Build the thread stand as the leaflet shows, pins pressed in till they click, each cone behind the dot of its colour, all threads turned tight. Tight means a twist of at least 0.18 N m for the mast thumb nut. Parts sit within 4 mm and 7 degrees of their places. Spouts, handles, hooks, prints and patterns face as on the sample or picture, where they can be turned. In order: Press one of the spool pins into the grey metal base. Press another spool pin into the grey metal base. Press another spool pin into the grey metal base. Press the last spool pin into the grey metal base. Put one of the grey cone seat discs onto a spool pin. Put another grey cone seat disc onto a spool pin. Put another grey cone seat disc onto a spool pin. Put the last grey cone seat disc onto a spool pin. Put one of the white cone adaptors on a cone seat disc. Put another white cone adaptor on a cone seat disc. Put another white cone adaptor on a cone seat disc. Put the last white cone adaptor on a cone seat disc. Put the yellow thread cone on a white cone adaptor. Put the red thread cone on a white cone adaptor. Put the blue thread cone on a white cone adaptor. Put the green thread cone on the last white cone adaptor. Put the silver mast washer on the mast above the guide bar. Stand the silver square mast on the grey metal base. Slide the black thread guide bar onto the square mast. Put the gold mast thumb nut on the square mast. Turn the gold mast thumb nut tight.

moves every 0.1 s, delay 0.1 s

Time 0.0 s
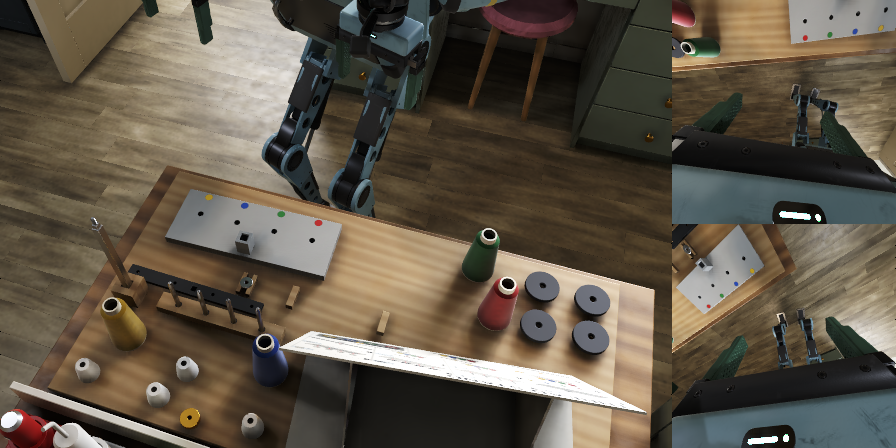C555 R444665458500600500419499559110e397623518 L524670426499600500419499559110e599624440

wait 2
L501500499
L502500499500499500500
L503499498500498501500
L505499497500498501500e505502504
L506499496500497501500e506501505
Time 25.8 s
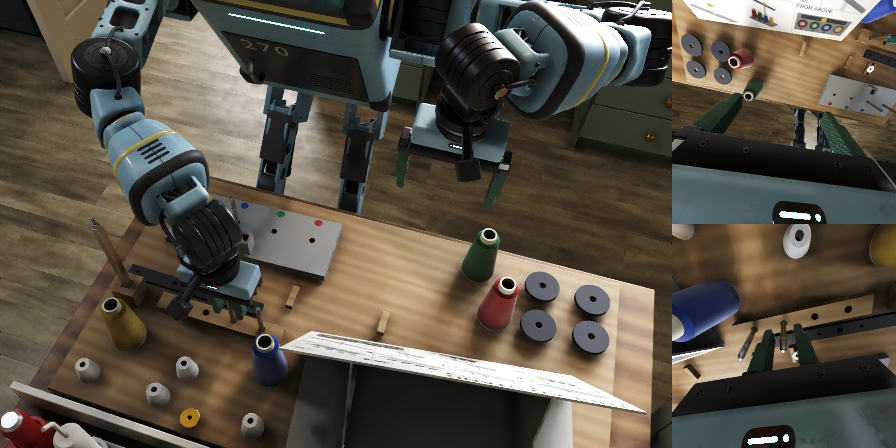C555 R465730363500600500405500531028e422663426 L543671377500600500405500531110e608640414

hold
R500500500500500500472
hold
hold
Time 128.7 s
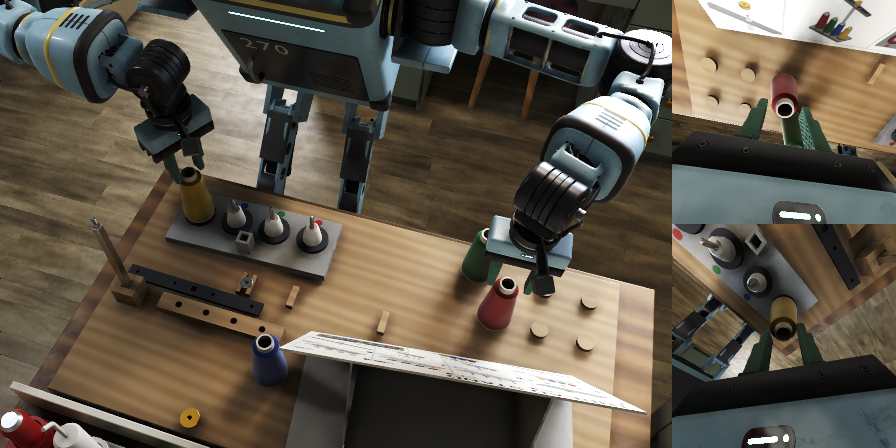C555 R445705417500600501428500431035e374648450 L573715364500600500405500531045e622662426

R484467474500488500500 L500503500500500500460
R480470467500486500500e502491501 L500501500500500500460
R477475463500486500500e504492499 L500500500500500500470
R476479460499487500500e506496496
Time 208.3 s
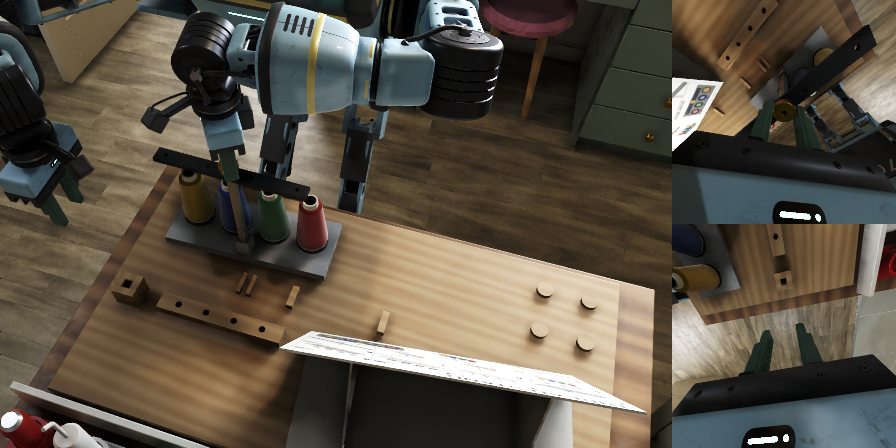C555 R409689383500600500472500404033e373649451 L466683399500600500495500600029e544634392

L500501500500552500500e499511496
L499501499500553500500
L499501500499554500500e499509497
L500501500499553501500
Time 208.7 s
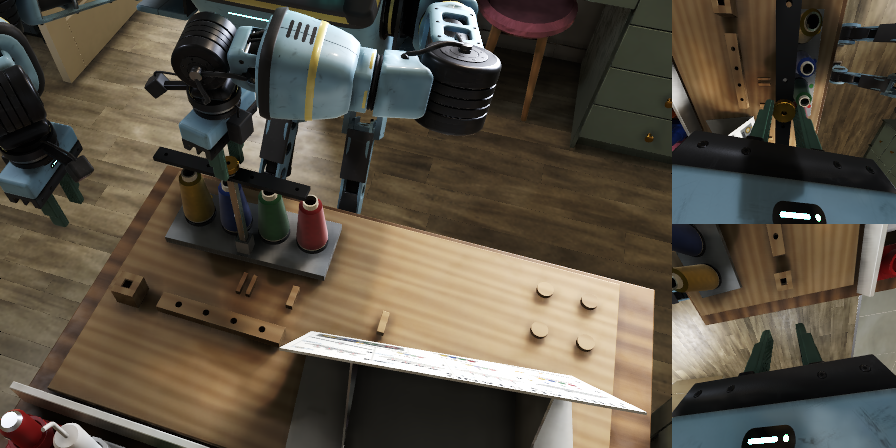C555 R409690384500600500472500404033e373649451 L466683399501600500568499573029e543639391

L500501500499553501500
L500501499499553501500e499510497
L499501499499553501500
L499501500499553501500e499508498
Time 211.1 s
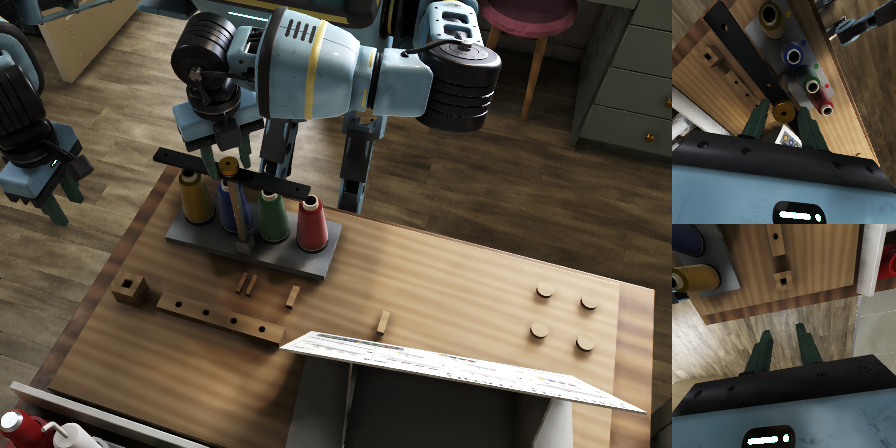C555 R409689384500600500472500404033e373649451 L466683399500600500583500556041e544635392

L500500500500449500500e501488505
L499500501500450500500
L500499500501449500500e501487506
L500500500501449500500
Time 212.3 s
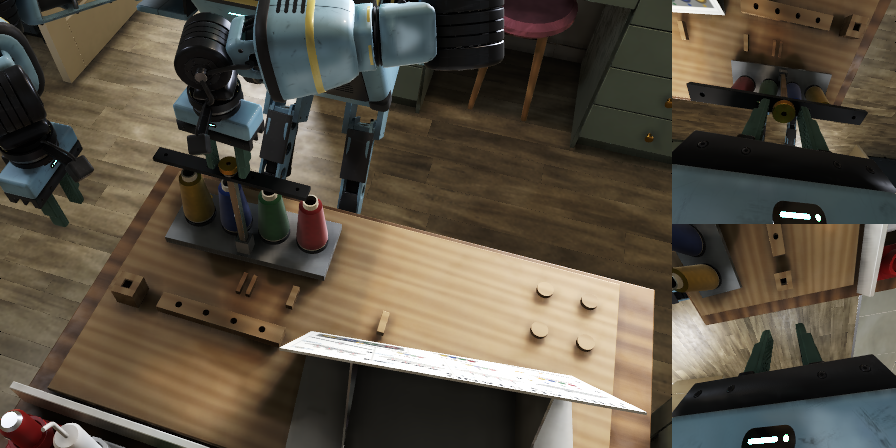C555 R409690383500600500472500404033e373649451 L466683399500600500402500522041e544618401

L500499500501449500500e499496503
L500500500501449499500e499498501
L500500500501449500500e499498501
L500500500500449500500
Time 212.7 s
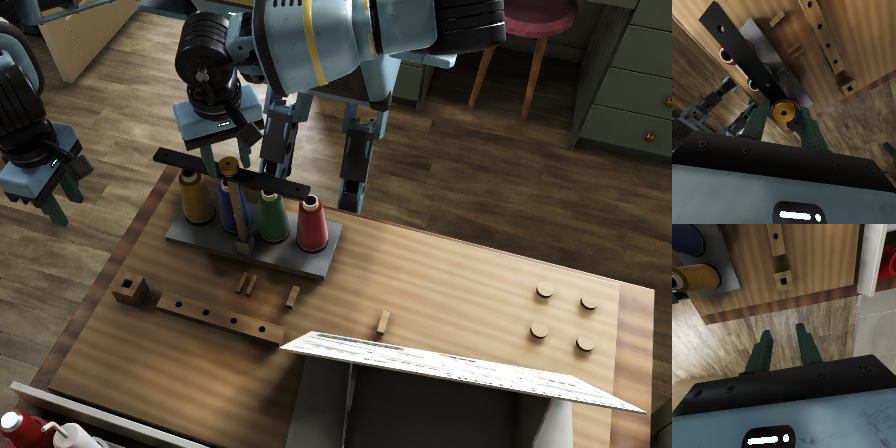C555 R409689383500600500472500404033e373649451 L466683399500600500416500446041e544616402

L500500500500461500500
L500499500500482500500
L500500500
hold
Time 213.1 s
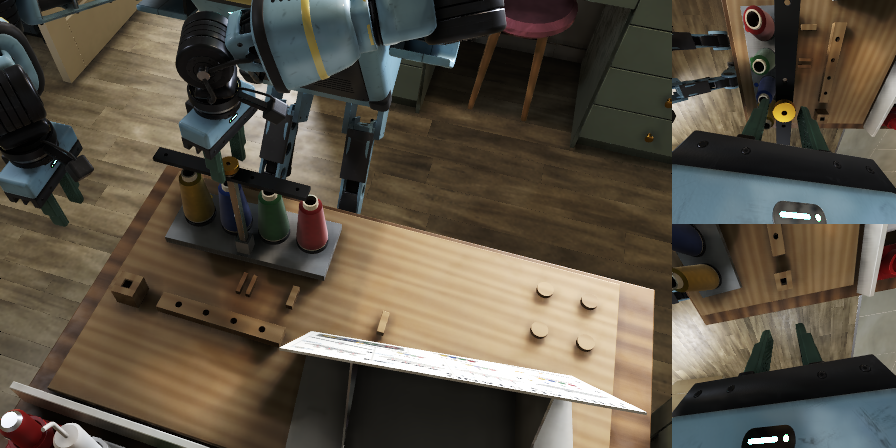C555 R409690384500600500472500404033e373649451 L466683399500600500448500415041e544614404

L500500500500500500500
hold
hold
L500500500500500500460
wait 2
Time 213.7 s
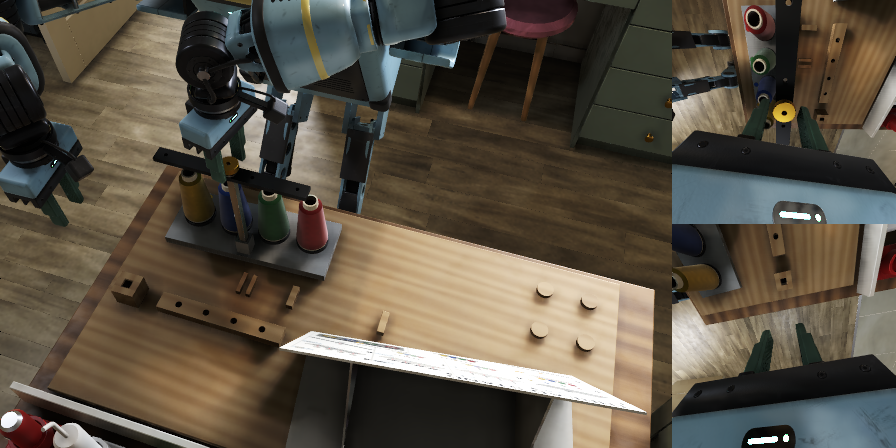C555 R409690383500600500472500404033e373649451 L466683399500600500448500415029e544614404

hold
L500500500500512500500e501510492
L500501500500532500500
L500501499500546500500
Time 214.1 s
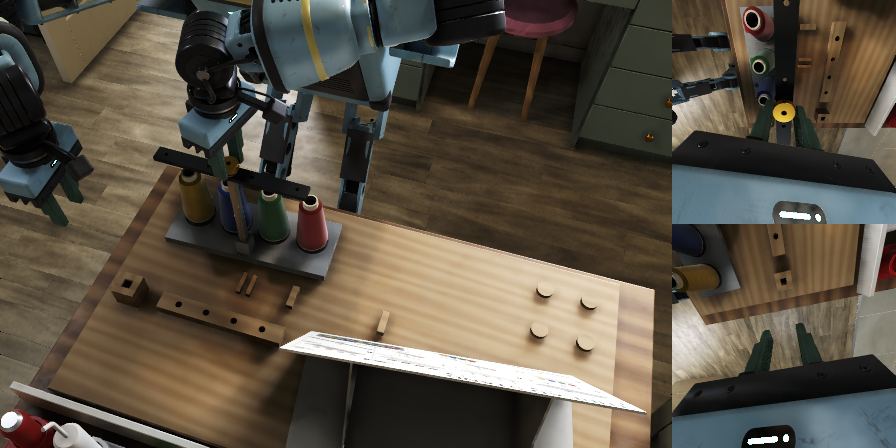C555 R409689383500600500472500404033e373649451 L466683399500600500430500429029e544618401

L500501499499551500500
L500501500499551500500
L500501500499550500500e501513493
L500501499499551500500
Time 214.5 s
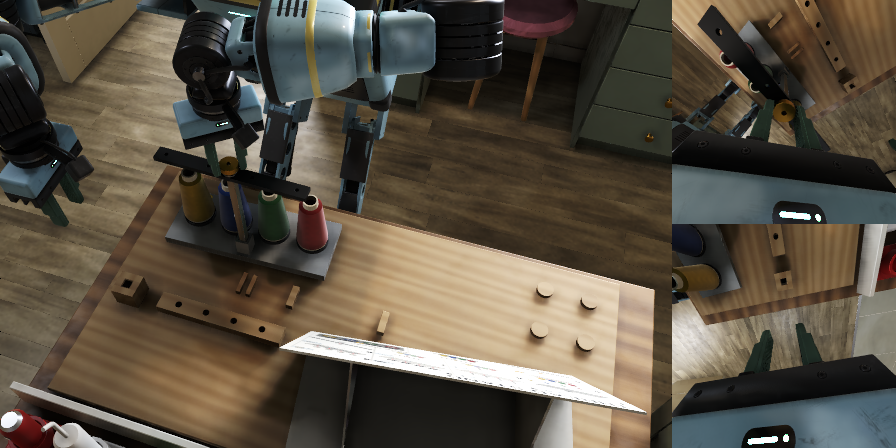C555 R409690383500600500472500404033e373649451 L466683399501600500401501488029e544625397

L500501499499551500500e501512494
L500501499499551501500
L500501500499551501500
L500501500499551500500e500511495
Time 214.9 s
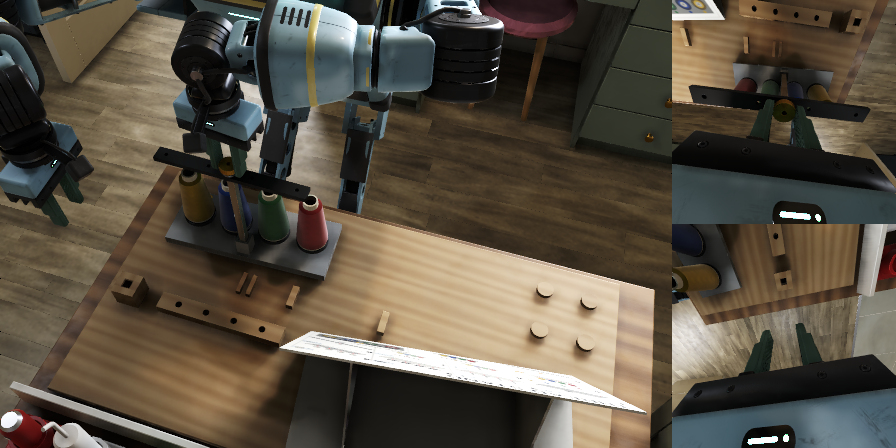C555 R409690384500600500472500404033e373650451 L466683399501600499421501561029e544631394

L500501500499551500500e500506497
L500501499499550500500e500504498
L500501499499550500500
L500501499499551500500e499510496
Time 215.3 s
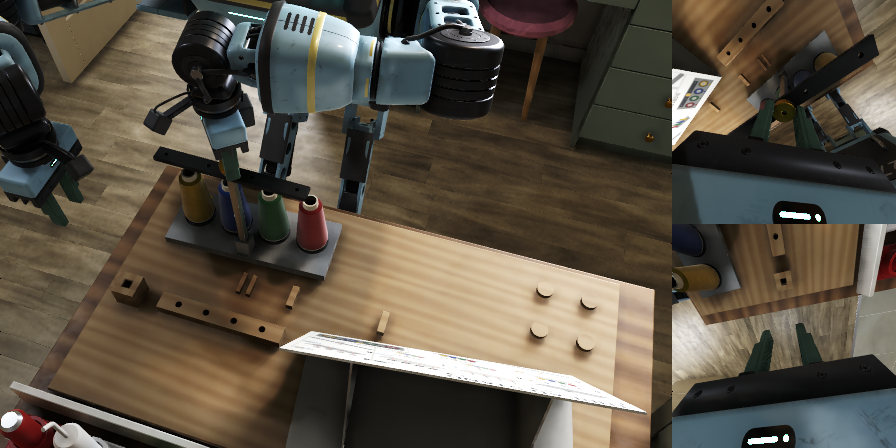C555 R409689384500600500472500404033e373649451 L466683399500600499486501599029e544634392

L499501499499550500500
L499502500499551500500e499509497
L500502500499551500500
L500502500498551501500
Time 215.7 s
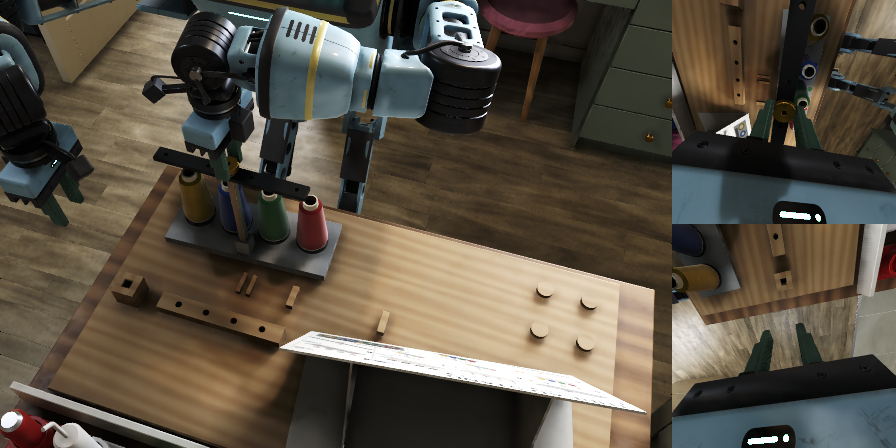C555 R409690384500600500472500404033e373650451 L466683399500600500559500581029e544638391

L500502499499551501500e500509497
L499502499499543500500
L499502500499529500500
L499502500499518501500
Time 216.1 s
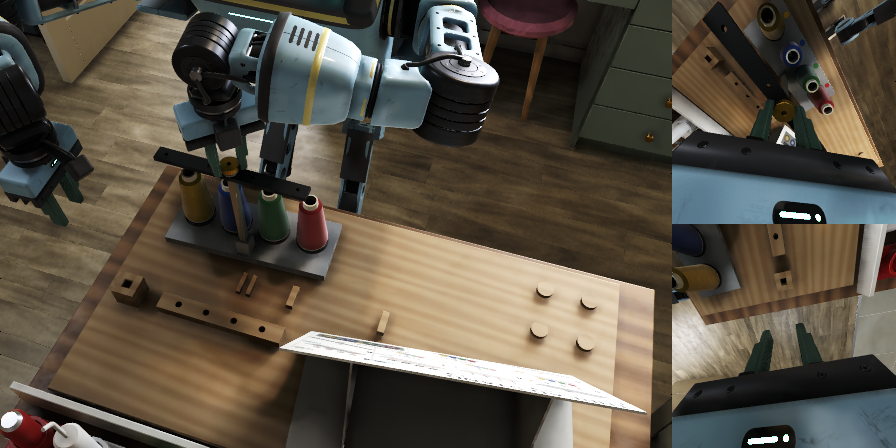C555 R409689384500600500472500404033e373650451 L466683399500600500597500526029e543642390

L500502499499515501500
L500502499499515501500
L499502500500515501500
L499502500500515500500
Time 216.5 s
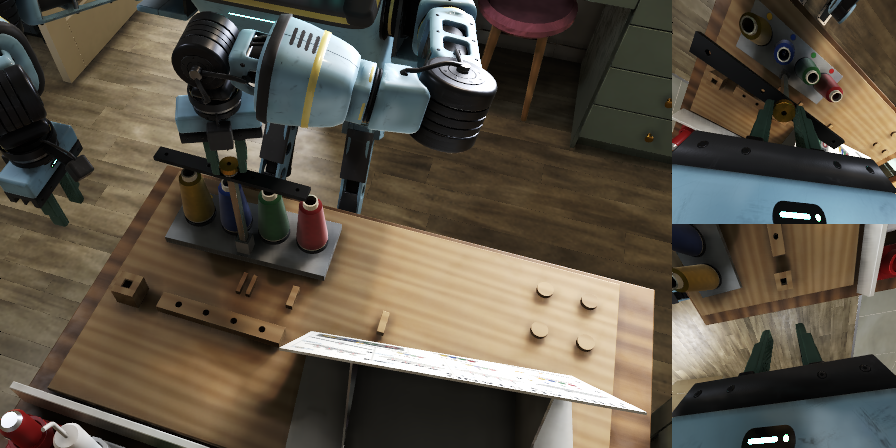C555 R409690384500600500472500404033e373650451 L466683399500600499600500502029e543643389

L499502500500515500500e500500500
L500502500500515501500
L500502500500516501500
L500502500500514501500
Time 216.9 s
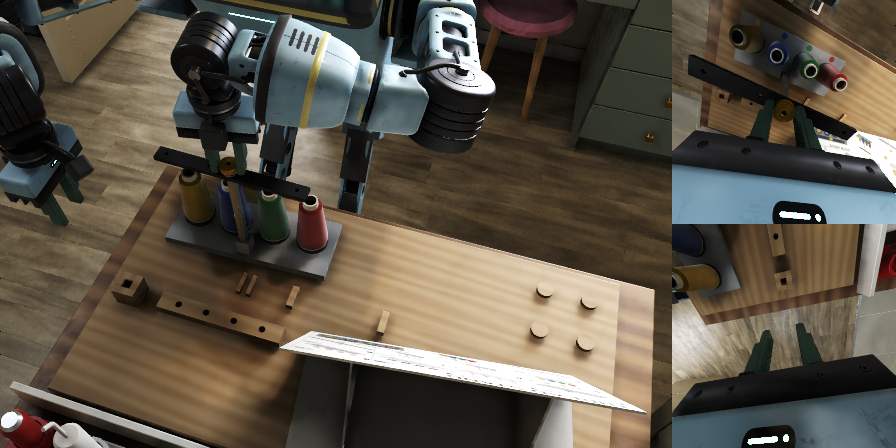C555 R409689384500600500472500404033e373650451 L466683399500600499598500479029e543644389

L500502500500509500500
L500502500500506500500
L500502500500505500500
L500500500500498500500
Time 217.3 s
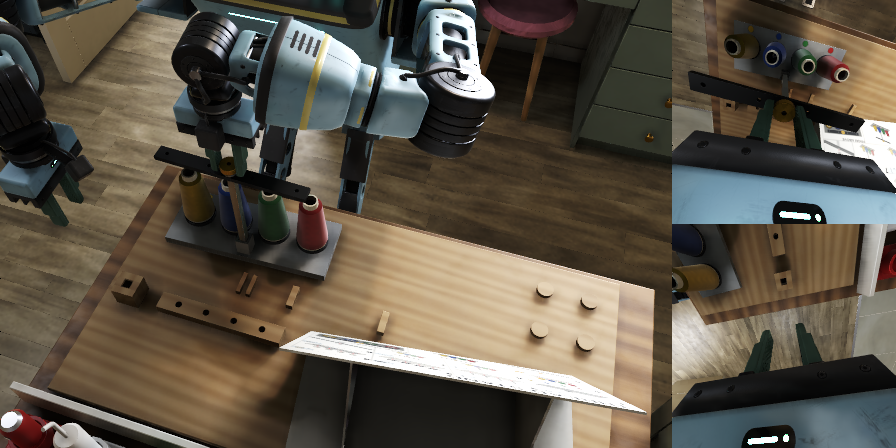C555 R409690384500600500472500404033e373650451 L466683399500600499594500467029e543645389

hold
hold
L500500500500500500500
hold
L500500500500500500518
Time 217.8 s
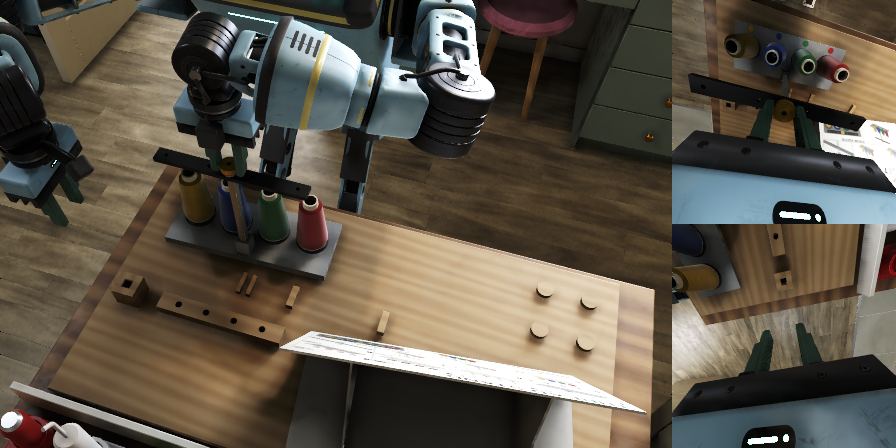C555 R409690383500600500472500404033e373650451 L466683399500600499595500469029e543645389

hold
hold
hold
hold
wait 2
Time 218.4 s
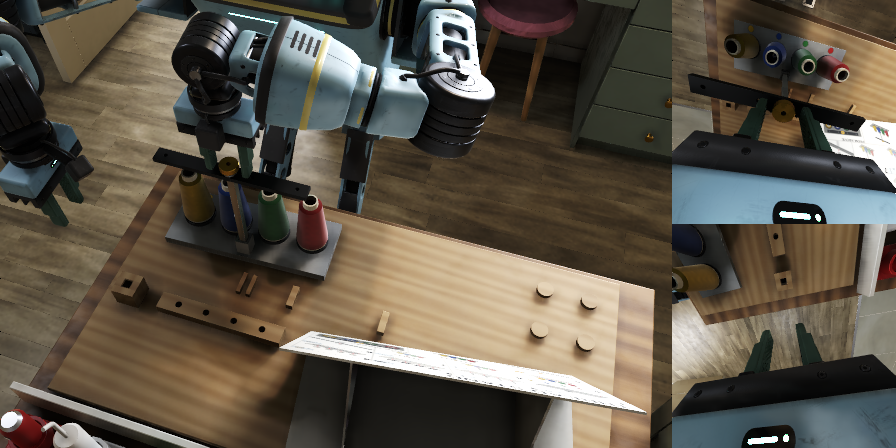C555 R409690383500600500472500404033e373650451 L466683399500600499595500469047e543645389

hold
L500497500
L500490500
L500481500e500486504
L500472500e500474508
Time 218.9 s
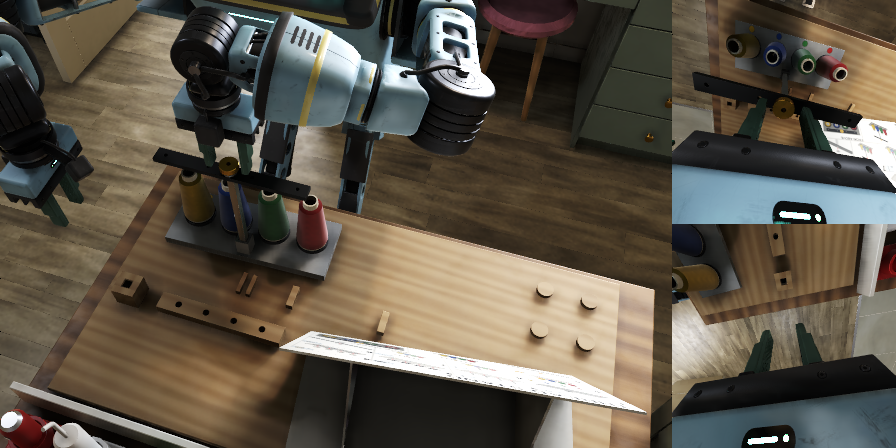C555 R409690383500600500472500404033e373650451 L466678399500600499595500469047e542642390

L500466500e499472510
L500465500e499473511
L500470500e500473512
L499476500
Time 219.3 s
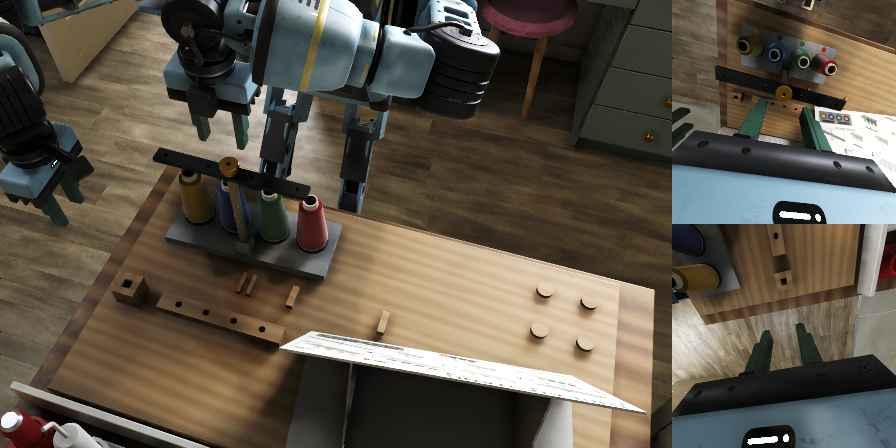C555 R409689383500600500472500404033e373649451 L466664399500600499595500469047e542629395

L500486500
L500495500
hold
L500500500
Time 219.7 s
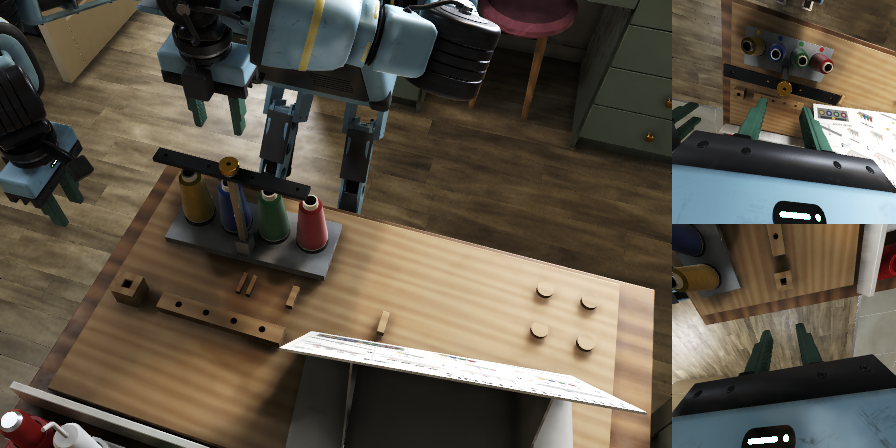C555 R409690383500600500472500404033e373650451 L466660399500600499595500469047e542627396

hold
hold
hold
hold
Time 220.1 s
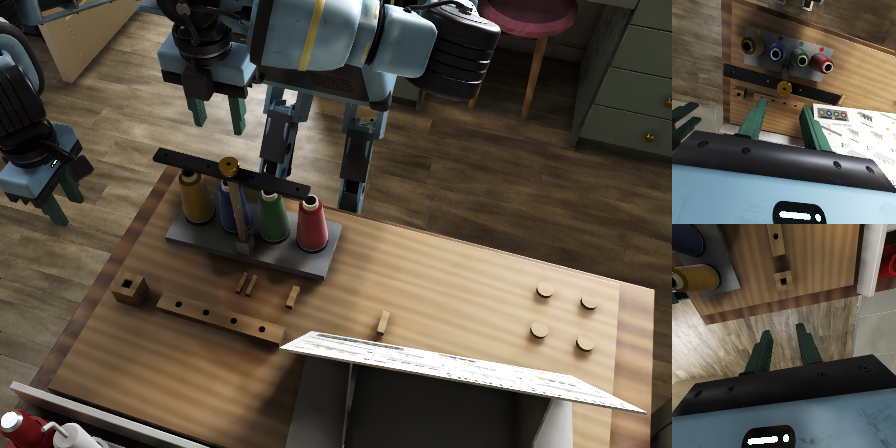C555 R409690383500600500472500404033e373649451 L466660399500600499595500469047e542627396

hold
hold
hold
hold
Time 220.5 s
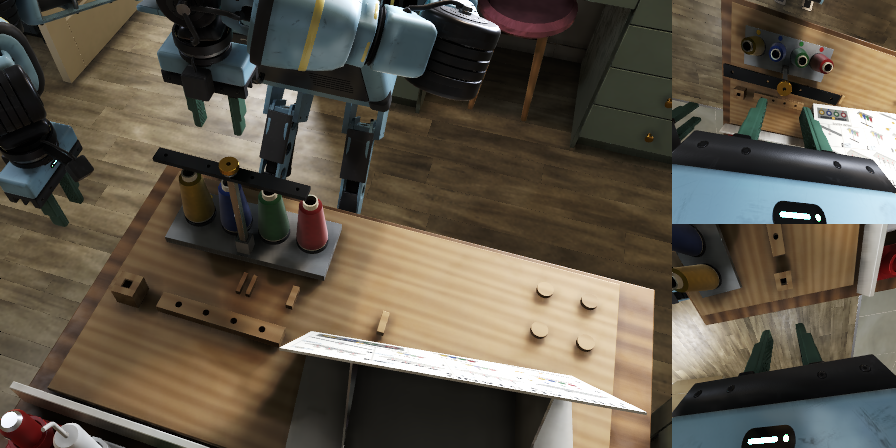C555 R409690383500600500472500404033e373649451 L466660399500600499595500469047e542627396

done
